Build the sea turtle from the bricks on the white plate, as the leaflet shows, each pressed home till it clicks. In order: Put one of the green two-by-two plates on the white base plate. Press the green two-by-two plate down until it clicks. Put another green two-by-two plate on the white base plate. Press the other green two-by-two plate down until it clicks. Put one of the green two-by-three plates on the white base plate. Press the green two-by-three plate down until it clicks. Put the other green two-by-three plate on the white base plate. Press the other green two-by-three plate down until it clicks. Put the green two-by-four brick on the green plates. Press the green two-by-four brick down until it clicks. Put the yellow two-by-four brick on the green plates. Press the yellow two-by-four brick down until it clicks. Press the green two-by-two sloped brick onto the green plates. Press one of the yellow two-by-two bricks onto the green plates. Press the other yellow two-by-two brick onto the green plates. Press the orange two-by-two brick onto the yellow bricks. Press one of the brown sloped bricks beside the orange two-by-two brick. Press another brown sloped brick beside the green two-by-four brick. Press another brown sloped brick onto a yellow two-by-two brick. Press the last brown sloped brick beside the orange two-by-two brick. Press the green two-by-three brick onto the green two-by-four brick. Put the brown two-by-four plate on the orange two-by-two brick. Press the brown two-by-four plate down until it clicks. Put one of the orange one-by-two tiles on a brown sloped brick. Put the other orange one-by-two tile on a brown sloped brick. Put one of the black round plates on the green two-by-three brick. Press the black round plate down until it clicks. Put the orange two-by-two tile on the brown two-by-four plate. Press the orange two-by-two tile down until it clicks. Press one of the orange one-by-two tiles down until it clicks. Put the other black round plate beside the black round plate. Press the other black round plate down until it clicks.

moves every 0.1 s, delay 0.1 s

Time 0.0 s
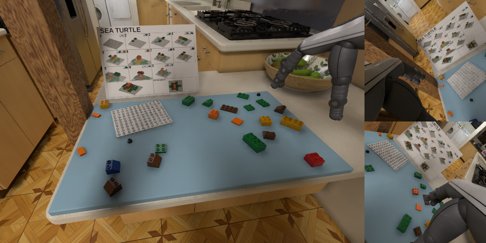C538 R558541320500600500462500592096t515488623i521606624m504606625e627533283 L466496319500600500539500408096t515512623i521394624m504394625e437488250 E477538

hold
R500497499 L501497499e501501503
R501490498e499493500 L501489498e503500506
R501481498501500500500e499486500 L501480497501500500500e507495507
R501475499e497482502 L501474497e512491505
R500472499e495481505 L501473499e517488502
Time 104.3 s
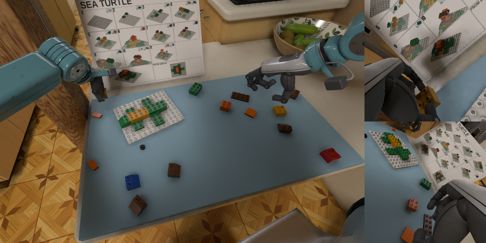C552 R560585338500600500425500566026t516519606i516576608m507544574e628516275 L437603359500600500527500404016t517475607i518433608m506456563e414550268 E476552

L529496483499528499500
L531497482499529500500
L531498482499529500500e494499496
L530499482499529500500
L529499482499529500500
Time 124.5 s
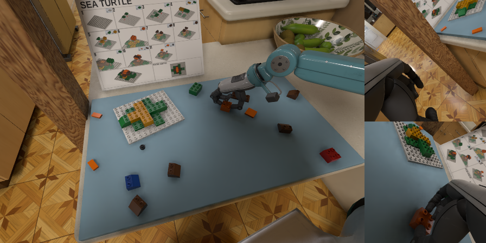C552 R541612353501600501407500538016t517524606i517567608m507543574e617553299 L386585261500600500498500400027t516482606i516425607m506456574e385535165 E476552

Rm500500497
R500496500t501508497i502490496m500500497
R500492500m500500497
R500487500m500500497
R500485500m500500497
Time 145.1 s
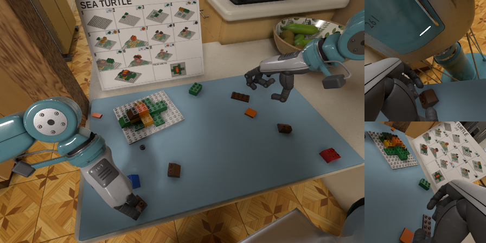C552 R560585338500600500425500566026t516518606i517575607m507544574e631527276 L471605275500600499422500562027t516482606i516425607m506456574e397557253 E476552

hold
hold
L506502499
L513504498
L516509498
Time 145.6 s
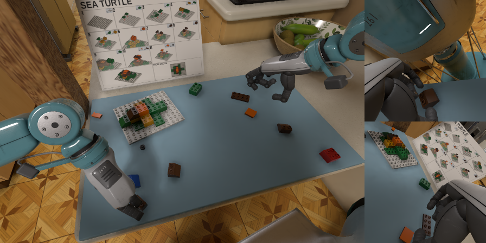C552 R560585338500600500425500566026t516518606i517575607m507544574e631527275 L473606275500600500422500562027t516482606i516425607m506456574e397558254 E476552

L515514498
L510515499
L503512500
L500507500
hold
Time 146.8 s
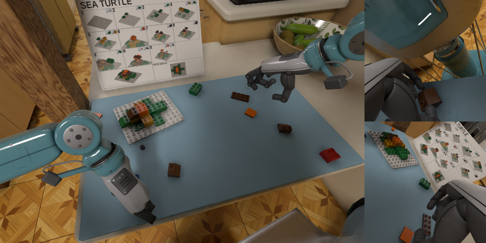C552 R560585338500600500425500566026t516518606i517575607m507544574e631527275 L478612274500600500422500562020t517478606i517430607m506456574e401562256 E476552

Lt499501500i500504500
Li500500501
Lt500497499i500502499m500500499
Lt501493498i501505497m500500497
Lt501492498i501508497
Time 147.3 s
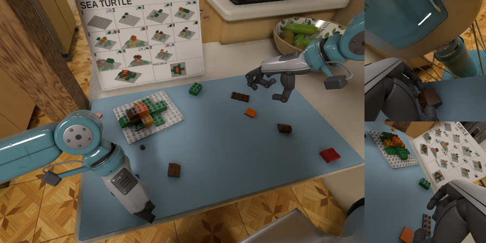C552 R560585338500600500425500566026t516518606i517575607m507544574e631527275 L478612274500600500422500562018t516478606i517433608m506456574e401562256 E476552

L500498500m500500497
L500494500t500492498i501509497m500500497
L500490500t500491497m500500497e498492502
L500486500i502510496m500500497e498490503
L500486500m500500497e499492502
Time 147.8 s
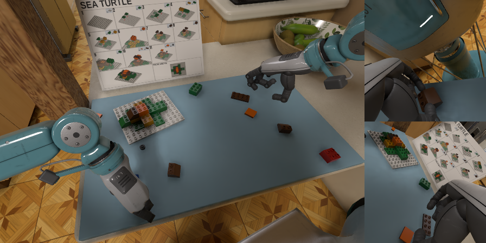C552 R560585338500600500425500566026t516518606i517575607m507544574e631527275 L478609274500600500422500562016t517475607i517433608m506456568e400559256 E476552

L500488500e499494502
L500492499m500500497
hold
hold
Lm500499498
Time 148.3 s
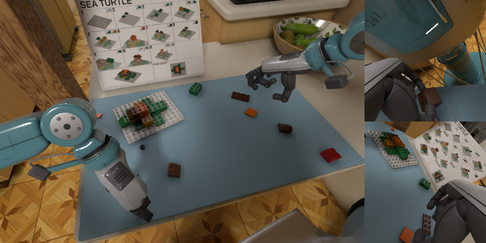C552 R560585338500600500425500566026t516518606i517575607m507544574e631527275 L478605274500600500422500562016t517475607i518433608m506456565e400557257 E476552

hold
L500497503500498500500
L500492507500493500500
L500488514500486500500
L500489520500478500500
L501491524500473500500
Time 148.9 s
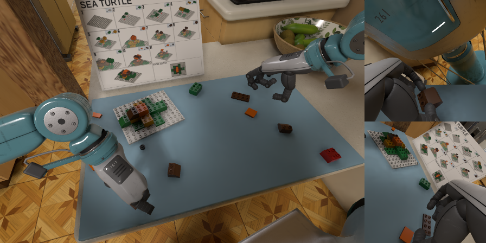C552 R560585338500600500425500566026t516518606i517575607m507544574e631527275 L478601278500600500414500550016t517475607i518433608m506455563e399555256 E476552

L501492526500471500500
L500493527500470500500e494491496
L500494528500470500500e495490497
L500496527500471500500e497491499
L500497527500470500500
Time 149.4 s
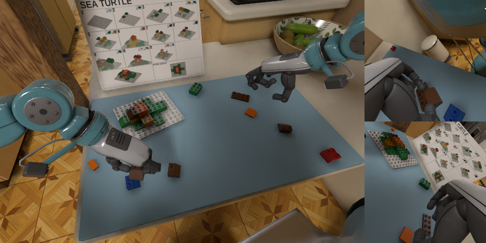C552 R560585338500600500425500566026t516518606i517575607m507544574e631527275 L478598291499600499400500504016t517475607i518433608m506455563e396552255 E476552

L501496527501470500500
L501496527501470500500
L501497527500470500500
L501498527500470500500
L500498527500470500500
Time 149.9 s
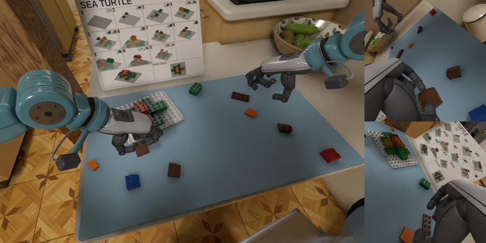C552 R560585338500600500425500566026t516518606i517575607m507544574e631527275 L478596305499600499412499452016t517475607i518433608m506455563e397549256 E476552

L500497527500470500500
L501498527500470500500
L501498528500470500500
L501499527500470500500e519497515
L500499527500470500500e521496516
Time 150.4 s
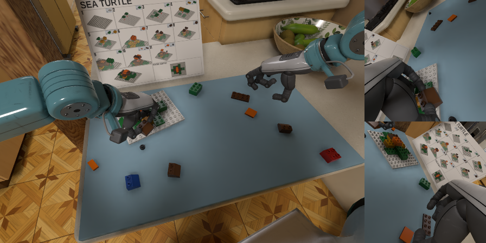C552 R560585338500600500425500566026t516518606i517575607m507544574e631527275 L479595321500600498455498411016t517475607i518433608m506455563e406547264 E476552

L500499527500470500500
L501500527500470500500
L501500527501470500500
L501500526501471500500
L500501524500473500500
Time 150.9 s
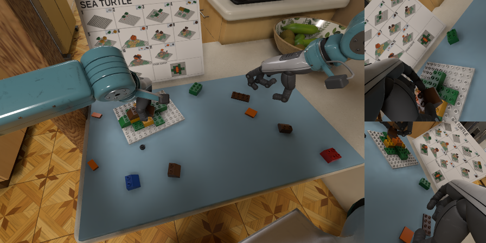C552 R560585338500600500425500566026t516518606i517575607m507544574e631527275 L479595334501600498503498400016t517475607i518433608m506455563e417547271 E476552

L500501522500476500500
L501502519500478500500e530496509
L501503516500481501500
L500507512501486501500
L500515507501493500500
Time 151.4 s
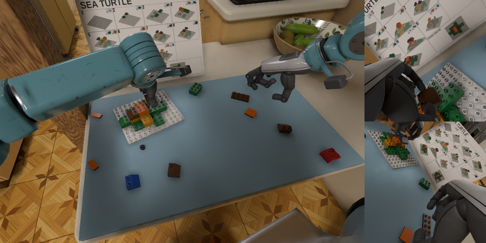C552 R560585339500600501425500566026t516518606i517575607m507544574e631527275 L479596346502600498545497411016t517475607i518433608m506455563e433547276 E476552

L500517503500498500500
L500514501
L500508500
L500505500
hold
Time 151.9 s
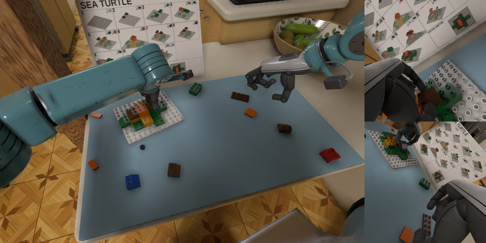C552 R560585338500600500425500566026t516518606i517575607m507544574e631527275 L479602348502600498551498414016t517475607i518433608m506455563e437550277 E476552

hold
hold
L499500499500499500500
L498500499
L497501499
L498502499500500501500
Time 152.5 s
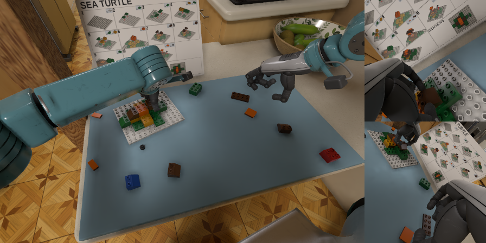C552 R560585338500600500425500566026t516518606i517575607m507544574e631527275 L479603347502600499552498414016t517475607i518433608m506455563e437551277 E476552

L499502499
L500502500
L499503500
L499503500
L499503500
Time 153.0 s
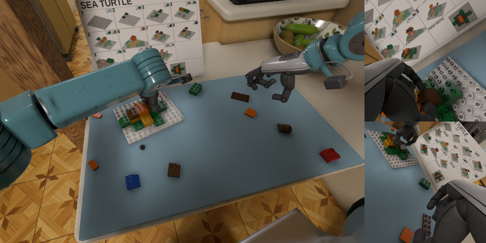C552 R560585338500600500425500566026t516518606i517575607m507544574e631527275 L478604347501600498552498414016t517475607i518433608m506455563e436551276 E476552

L500503500
L500503499
L500503499
Li501509497
hold
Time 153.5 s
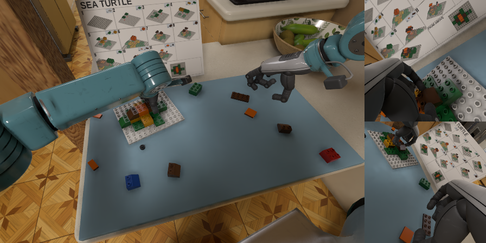C552 R560585339500600500425500566026t516518606i517575607m507544574e631527275 L478605347501600499552499414016t517475607i518433608m506455563e436552276 E476552

hold
L500505499t500487494i502514494
L500507499499499500500t501483492i503518491
L500509498498499501500
L499511498
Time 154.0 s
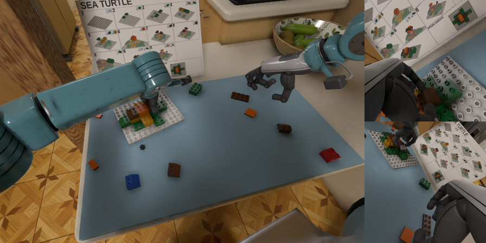C552 R560585339500600501425500566026t516518606i517575607m507544574e631527275 L478606347500600499552499415016t517475607i517433608m506455563e436552276 E476552

L499513497498500501500
L499513497498500501500
L499513497
hold
hold
R509501496499494500500 L499506499t501491498i502510497
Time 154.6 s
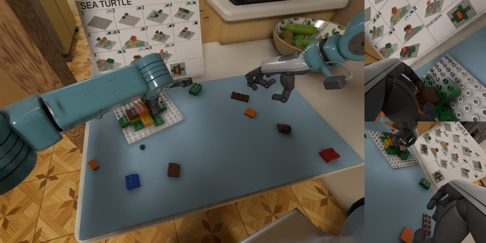C552 R560585339500600501425500566026t516518606i517575607m507544574e631527276 L478607347499600498552499415016t517475605i517432607m506455563e438553277 E476552

R521502491499488500500e504493482 L500501500499500500500t500500501i500501500
R535507485500481500500e507497472 L500500500t500501500i500499500
R544514480500475500500e507502471 L500499500t500502500i500498500
R546521479500473500500 L499490499t500503500i500497500e496492500
R542527480500475500500 L496480496t499503500i499497500e491486500
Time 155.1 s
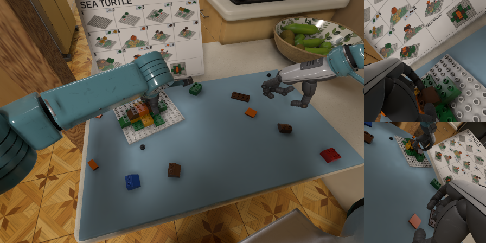C552 R573588332500600500411500545026t516518606i517575607m507544574e633525265 L478606347499600497552498414018t517476606i517431608m506455563e438552277 E476552

R533529484500481500500 L484473485501502500500t499505500i499494500m500501504
R522529489500486500500 L471473473500505500500m500501506
R512525494500492499500 L460477464500507499500m500500506
R506519498 L456482459500508499500m500500506e438491472
R502511499500499499500 L454486457500508500500m500500505e440492465
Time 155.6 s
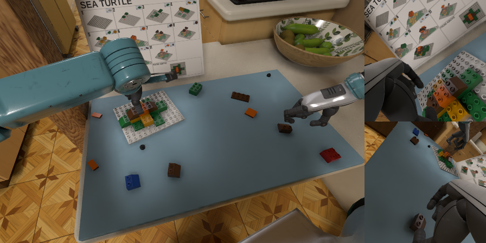C552 R588602325499600500401499515026t516518606i517575607m507544574e634528262 L467594337499600498547499411026t516481606i516425608m506456568e420546272 E476552

L453488457499508500500m500501504e444493460
L453490456499508500500m500500503e447495454
L453492456499509500500e451496447
L453493456499509500500e456496441
L453493457500508500500e461495435
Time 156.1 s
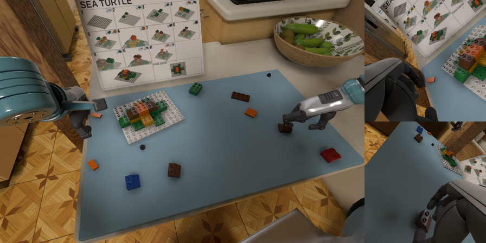C552 R589605324500600500401500514026t516518606i517575607m507544574e634529263 L443588314499600499533499405026t516482606i516424608m506456574e391543249 E476552

L453494457500508500500e468495430
L453495457500508500500e475495424
L454496456499508499500
L453497456499508499500
L453497457500508500500
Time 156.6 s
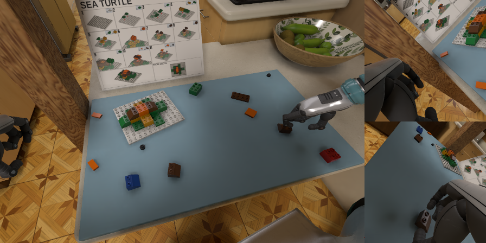C552 R589605325500600500401500515026t516518606i517575607m507544574e634529263 L418585291499600500518500402026t516482606i516424608m506456574e375541211 E476552

L454498457500508500500
L457499460500508500500
L461500465500507500500
L467501471499506500500
L473502476499505500500
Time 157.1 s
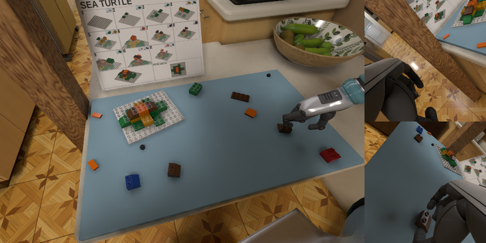C552 R589605325500600500401500515026t516518606i517575607m507544574e634529263 L393584269500600501503501400026t516482606i516424608m506456574e381537171 E476552

L481503483
L488504488500502500500
L494503494
L497502498
hold
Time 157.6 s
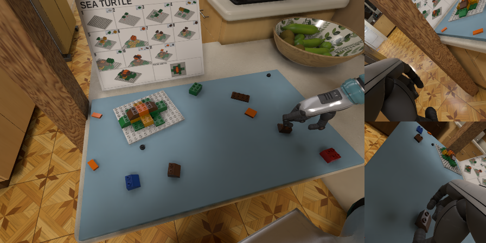C552 R589605325500600500401500515026t516518606i517575607m507544574e634529263 L386585262500600500498500400026t516482606i516424608m506456574e384536166 E476552

hold
R495502505
R490504510
R488510512
R489514510
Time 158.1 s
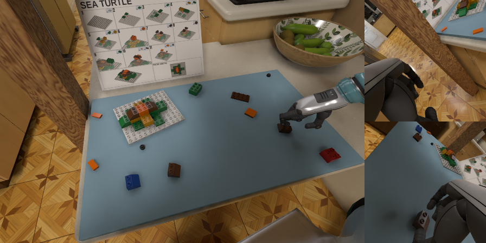C552 R587606327500600500401500514026t516518606i517575607m507544574e634530266 L386585262500600500498500400026t516482606i516424608m506456574e384536166 E476552

R493515506
R497513502
hold
hold
R500500500
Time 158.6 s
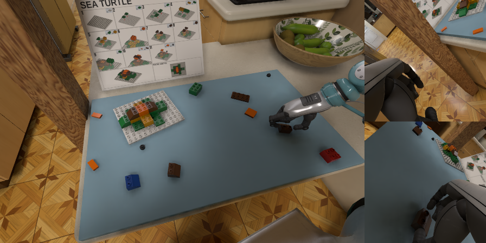C552 R584612329500600500401500514026t516518606i517575607m507544574e633532271 L386585262500600500498500400026t516482606i516424608m506456574e384536166 E476552

hold
Rt501502500i500497500
Rt501504500i500495500
hold
Rt500503500i500495500
Ri500495500
Ri500495500
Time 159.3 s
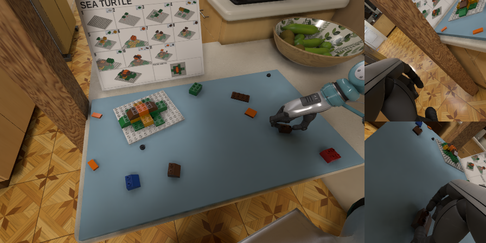C552 R584612329500600500401500514020t517522606i517570608m507544574e633532271 L386585262500600500498500400026t516482606i516424608m506456574e384536166 E476552

Rt501503500i501495500
Rt500499500i500499500
Rt500503499i500497498m500500499
Rt500506498i501494497m500500497
Rt500508498i501493497
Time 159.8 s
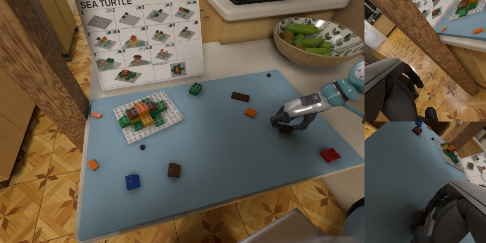C552 R584612329500600500401500514016t517524606i517566607m507544574e633532271 L386585262500600500498500400026t516482606i516424608m506456574e384536166 E476552

R500497500m500500497
R500492500t501508497i502490496m500500497
R500487500m500500497
R500485500m500500497
R500487500
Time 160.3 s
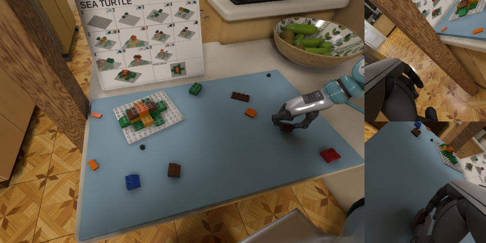C552 R584608329500600500401500515015t518525607i518567608m507544569e633531270 L386585262500600500498500400026t516482606i516424608m506456574e384536166 E476552

R500490500m500500497
hold
R500498500m500500497
hold
R500500500
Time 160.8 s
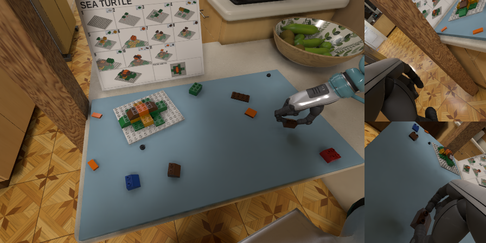C552 R584605329500600500401500514015t518525607i518567608m507544565e633530269 L386585262500600500498500400026t516482606i516424608m506456574e384536166 E476552

R498499500m500501498
R491494502500498500500
R480488504500496500500
R463486506500494500500
R449487509500492500500
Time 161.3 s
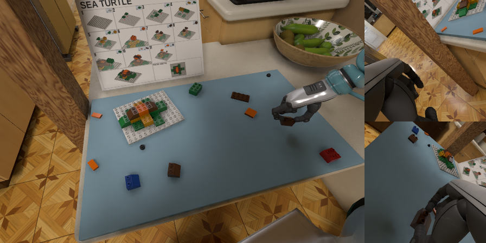C552 R580602330500600500401500512016t518525607i518567608m507545562e633531271 L386585262500600500498500400026t516482606i516424608m506456574e384536166 E476552

R441490510499490500500
R438492511500490500500
R437493511500490500500
R437494511500489500500
R436495511500489500500e460519549
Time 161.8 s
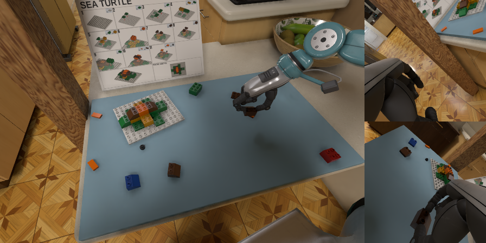C552 R549597335501600499400501495016t518525607i518567608m507545562e624541292 L386585262500600500498500400026t516482606i516424608m506456574e384536166 E476552

R436496511501490500500
R437496511501490499500
R437497511500489500500
R436498511500489500500
R436499511501490500500e437504528 L500500500
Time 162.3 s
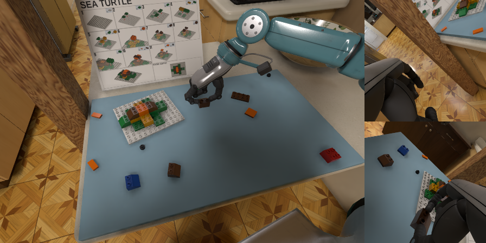C552 R516595342502600499403502475016t518525607i518567608m507545562e599550316 L386585262500600500498500400026t516482606i516424608m506456574e384536166 E476552

R437499510501490500500e436500522
R440499510501490500500e434499515
R444501509501490500500e436499509 Le500503500
R449502508501491501500e439498503
R456503507500493500500
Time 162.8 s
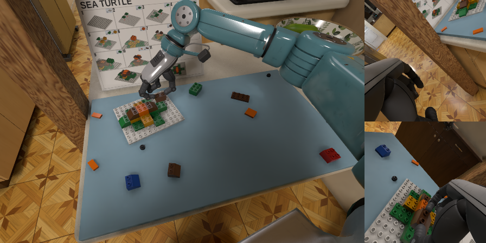C552 R484595347503600500410503457016t518525607i518567608m507545562e564551326 L386585262500600500498500400026t516482606i516424608m506456574e384536166 E476552

R463505507500495500500
R476512505501497500500
R489517503501498501500
R497516501
R500512500
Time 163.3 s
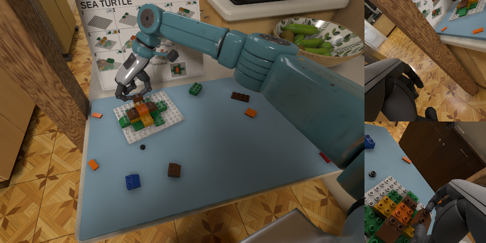C552 R467599350503600500414502449016t518525607i518567608m507545562e542551324 L386585262500600500498500400026t516482606i516424608m506456574e384537166 E476552

R500507500t498508496i501490496
hold
hold
hold
R501501500500500499500
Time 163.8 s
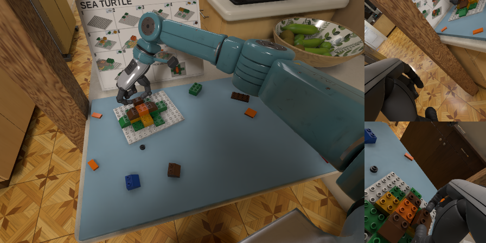C552 R467603350502600500414502449016t516525607i517567608m507545562e542553324 L386585262500600500498500400026t516482606i516424608m506456574e384537166 E476552

hold
R501501500499500499500
R501501499
R500502499
R500503500
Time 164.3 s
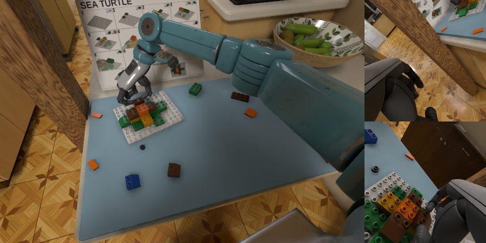C552 R468603350503600500414503449016t516525607i517567608m507545562e542553324 L386585262500600500498500400026t516482606i516424608m506456574e384537166 E476552

R500504500
R500504499
R501503499
R501503500
R501504500
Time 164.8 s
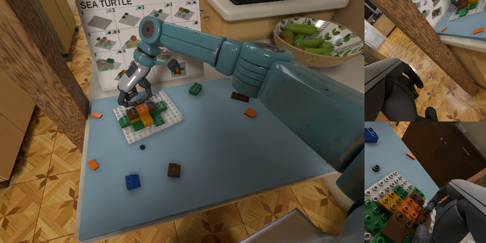C552 R468605350503600499414503449016t516525607i517567608m507545562e542554323 L386585262500600500498500400026t516482606i516424608m506456574e384537166 E476552

R500504501
hold
hold
R501505500t500509496i502488495m500500501
R501507500t501515494i503483492
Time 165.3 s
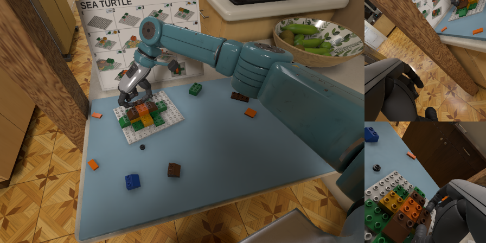C552 R468606350503600500414502449016t516525606i517567608m507545562e542554324 L386585262500600500498500400026t516482606i516424608m506456574e384537166 E476552

R502510500t501516493i503481491
R502512500500501500500t501517493
R503513500
R503516500t502517494m500500499
hold
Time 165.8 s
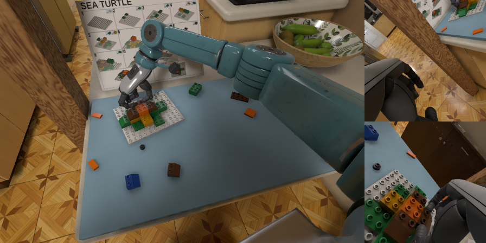C552 R468607350502600500413502450016t516525606i517567608m507545563e543556324 L386585262500600500498500400026t516482606i516424608m506456574e384537166 E476552

R503514500
hold
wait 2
R502506500t501509497i502490496
R501501500500500499500t500499500i500499500 L500500501
R500500500i500501500
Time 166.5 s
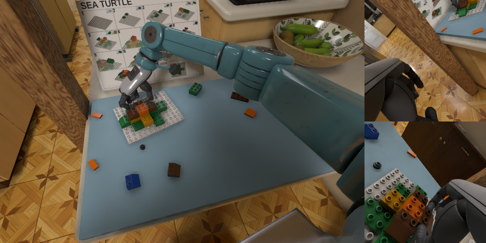C552 R468607350502600500413502450016t517525606i517567608m507545562e543556324 L386585262500600500498500400026t516482606i516424608m506456574e384537166 E476552

R500498500t500498500i500502500
R500488500t500497500i500502500
R502478497500499500500t499497500i499503500e506487505
R513477482500490500500t499495500i499506500m500499504
R526484464500479501500m500499506
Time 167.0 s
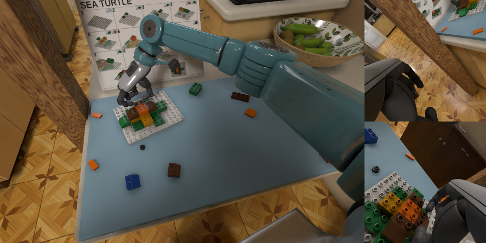C552 R469601348503600500415502448021t516521606i517571608m507545562e547552325 L386585262500600500498500400026t516482606i516424608m506456574e384537166 E476552

R535493453499473501500t500498500
R538499448499470500500m500500506e533506501
R538503447499469500500m500500506e529505500
R537505447499469500500e525506498
R535507451498471500500m500500503e521508497
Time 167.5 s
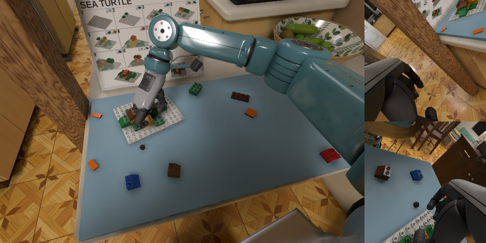C552 R485598325501600502446502416026t516518606i516575608m507543571e561554326 L386585262500600500498500400026t516482606i516424608m506456574e384537166 E476552

R532508456498474500500e516508497
R526509463498479500500e512508497
R520509471499484500500
R514510481499489500500
R508510489499493500500
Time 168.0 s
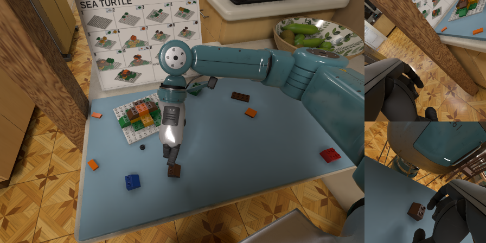C552 R500602304500600501485501401026t516518606i516575608m507543574e570558324 L386585262500600500498500400026t516482606i516424608m506456574e384537166 E476552

R503506495
hold
hold
hold
R496502494
